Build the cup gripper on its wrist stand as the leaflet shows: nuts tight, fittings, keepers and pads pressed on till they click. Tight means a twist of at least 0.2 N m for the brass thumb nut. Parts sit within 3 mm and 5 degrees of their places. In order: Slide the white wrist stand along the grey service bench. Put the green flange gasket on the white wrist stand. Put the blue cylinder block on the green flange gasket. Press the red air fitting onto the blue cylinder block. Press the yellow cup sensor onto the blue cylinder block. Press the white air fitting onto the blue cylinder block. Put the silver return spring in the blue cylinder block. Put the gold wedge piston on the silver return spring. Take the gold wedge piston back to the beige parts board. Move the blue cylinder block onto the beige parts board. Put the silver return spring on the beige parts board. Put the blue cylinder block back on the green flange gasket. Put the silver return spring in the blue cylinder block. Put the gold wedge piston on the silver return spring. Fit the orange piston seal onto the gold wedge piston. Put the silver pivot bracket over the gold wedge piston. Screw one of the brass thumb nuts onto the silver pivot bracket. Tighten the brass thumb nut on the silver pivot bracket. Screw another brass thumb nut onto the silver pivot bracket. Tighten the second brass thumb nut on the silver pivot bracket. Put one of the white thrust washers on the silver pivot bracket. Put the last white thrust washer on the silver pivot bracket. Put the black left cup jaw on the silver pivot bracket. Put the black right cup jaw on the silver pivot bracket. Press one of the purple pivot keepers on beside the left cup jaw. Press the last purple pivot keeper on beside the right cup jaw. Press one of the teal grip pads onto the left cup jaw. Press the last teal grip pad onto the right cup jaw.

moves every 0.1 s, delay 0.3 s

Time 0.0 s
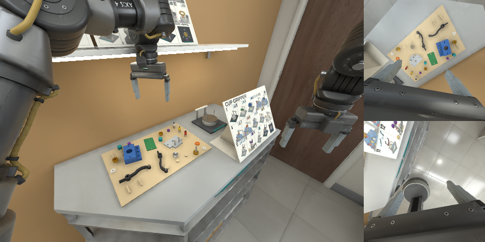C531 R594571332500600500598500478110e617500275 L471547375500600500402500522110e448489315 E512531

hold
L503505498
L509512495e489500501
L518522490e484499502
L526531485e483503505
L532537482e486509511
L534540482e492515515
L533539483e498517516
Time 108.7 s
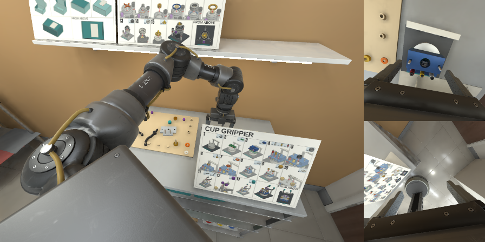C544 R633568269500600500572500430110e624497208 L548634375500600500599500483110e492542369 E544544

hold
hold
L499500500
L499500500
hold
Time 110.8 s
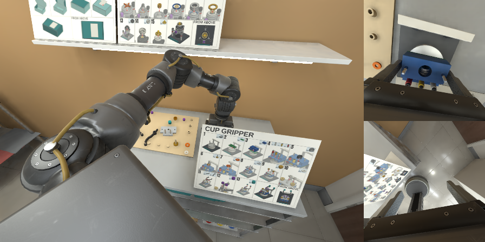C544 R633569269500600500572500430110e624497208 L548643375500600500598500483100e493548369 E544544

L499500500500500500490
L499500500500500500490
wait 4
L499498500
L499496500
L500494500
L500492500
L500491500
L500491500
L500492500
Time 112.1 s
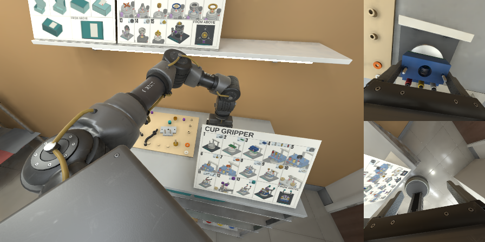C544 R633569269500600500572500430110e623497208 L548642375500600500599500483099e492547369 E544544

L500491500
L500490500
L500491500
L500492500
L500492500
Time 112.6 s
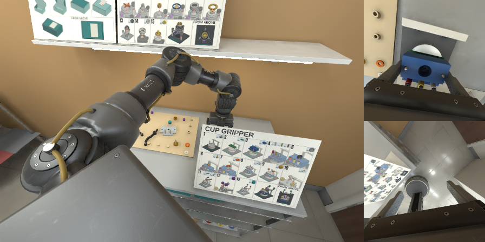C544 R633569269500600500572500430110e623497208 L548639375500600500599500483099e492545369 E544544

L500492500
L500492500
L500492500
L500492500
L500492500
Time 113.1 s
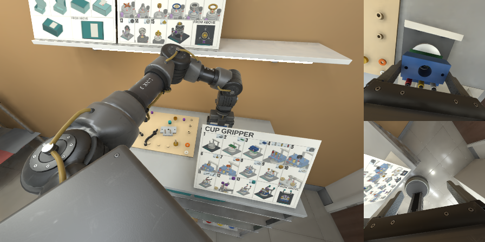C544 R633569269500600500572500430110e624497208 L548636375500600500599500483099e492543369 E544544

L500492500
L500493499
L500493499
L500493500
L499492500
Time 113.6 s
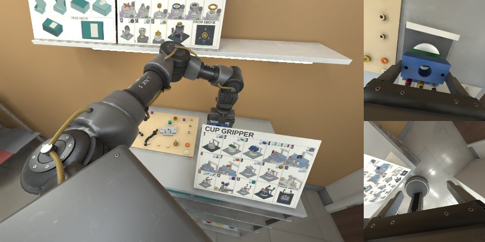C544 R633569269500600500572500430110e624497208 L548633375500600500599500483099e491541369 E544544

L499492500
L500492499
L500494499
L500496499
hold
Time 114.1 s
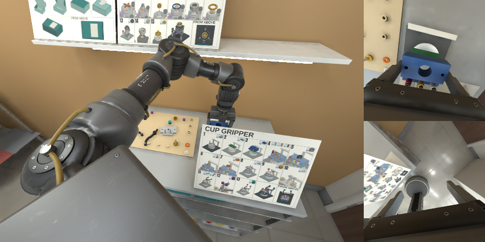C544 R633569269500600500572500430110e624497208 L548630375500600500599500483099e491540369 E544544

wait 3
L500498499
hold
hold
L496495498
L489492497
L474491495e477488505
L461493495e464487508
L450495500e455492510
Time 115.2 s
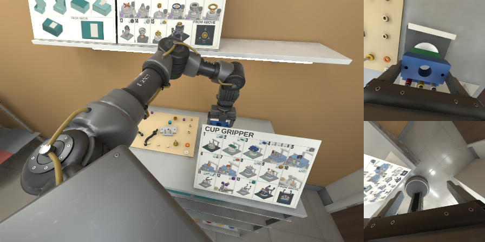C544 R633569269500600500572500430110e623497208 L547629375500600500598500483099e490538369 E544544

L448498509e450499511
L451507518e455505509
L458516524e464509506
L466524527e473516505
L472529527e478523505
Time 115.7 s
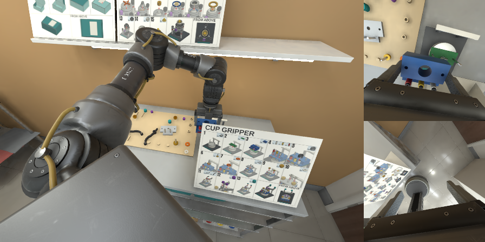C544 R633567269500600500572500430110e623496209 L528625375500600500598500483099e472533374 E544544

L480531521e489522503
L487531514
L493529507500500500500
L498524502
L500517500
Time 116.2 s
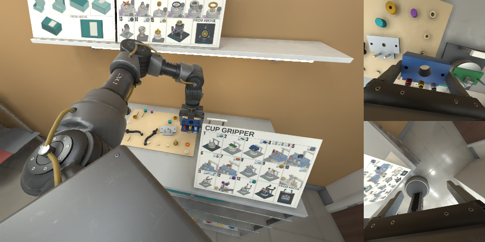C544 R633567269500600500572500430110e623496208 L512638388500600499598500483099e458542376 E544544

L501509499
L501503499
hold
hold
hold
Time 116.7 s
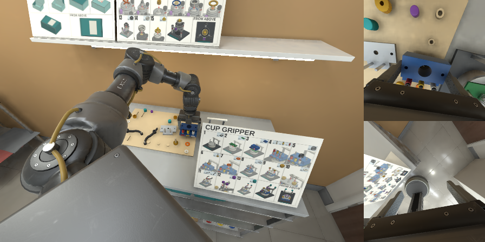C544 R633566269500600500572500430110e623496208 L510649390500600499598500483099e459548377 E544544

L500500499
L500502500
L500504500
L499504499
L499503499
L500502499
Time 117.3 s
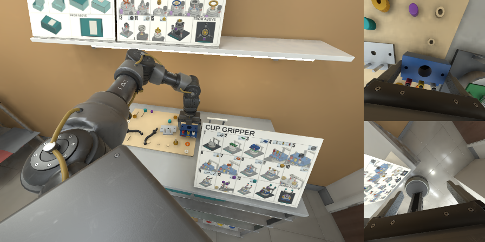C544 R633566269500600500572500430110e623496208 L510651390500600499598500483099e460549377 E544544

L500502500
L500501500
L500500500
L500501499500500500514
hold
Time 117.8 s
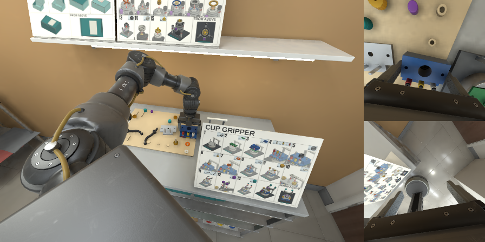C544 R633566269500600500572500430110e623496208 L510653390500600499598500483099e460551377 E544544

hold
hold
L500500500
hold
hold
L500490500
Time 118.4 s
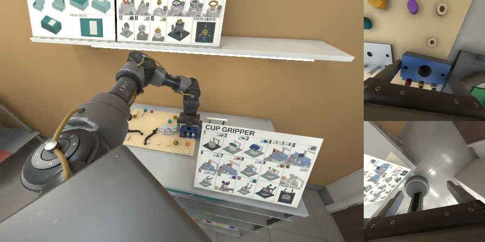C544 R633566269500600500572500430110e623496209 L510653390500600499598500483110e460551377 E544544

L500479499
L501469497
L503465493500499500500
L509463484502498500500e501475498
L515465475503497500460
L525470472502496500460
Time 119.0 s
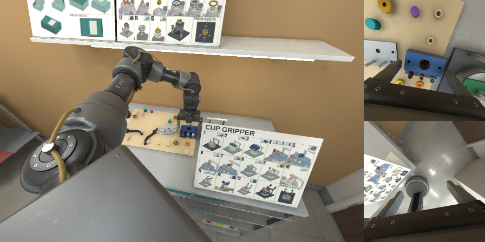C544 R633566269500600500572500430110e623496208 L510644389500600500598500483110e458547377 E544544

L534476474501497500460
L544485480500498500460
L550493486499499500460
L552498490498500501460
L549500491497500501469
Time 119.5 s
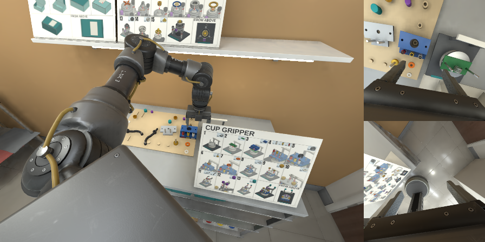C544 R633567269500600500572500430110e623496209 L522629378501600503599500488084e464537376 E544544

L538502494496500500500
L526505498495500500500
L514511503491500501500
L506515506486500501500
L502516508485500501500
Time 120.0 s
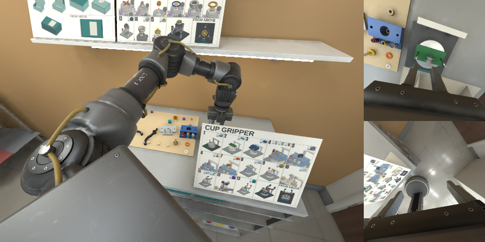C544 R633567269500600500572500430110e622496209 L545629373499600498599501489032e487538370 E544544

L501515507486500501500
L501510504490500500500
L501505502495500500500
L500502501498500500500
hold
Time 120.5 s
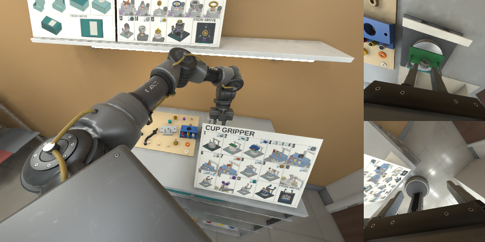C544 R633567269500600500572500430110e623496208 L548636375497597476599500489032e497546367 E544544

hold
hold
hold
L500502499500503500500
L499505499500506500500
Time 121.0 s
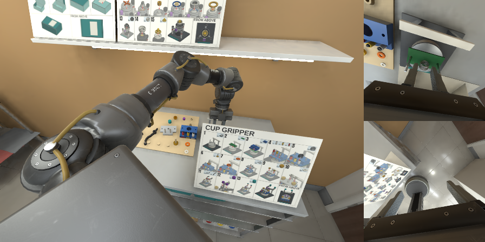C544 R633567269500600500572500430110e623496209 L548637376497596472599500489032e500548366 E544544

L499509498500506500500
L499510498500504500500
L499510498
L499508498
hold
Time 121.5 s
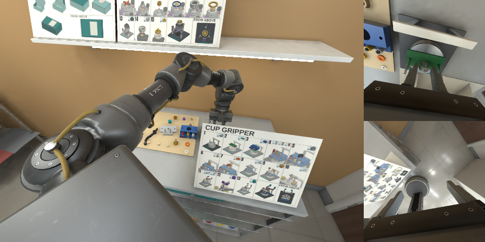C544 R633567269500600500572500430110e623496209 L548640375495596473598500481032e501549365 E544544

L500501499
hold
L500500500500501500468
hold
hold
hold
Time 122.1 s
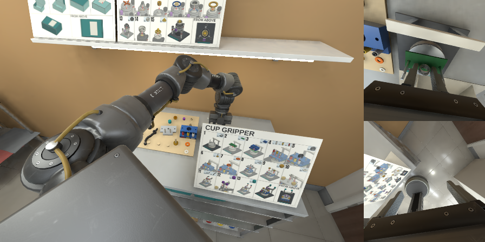C544 R633567269500600500572500430110e623496209 L548642375495596473598500481032e501551365 E544544

hold
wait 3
L500492498
L499486496501499500500
L497486489506500499500
L494491481511500499500e474485512
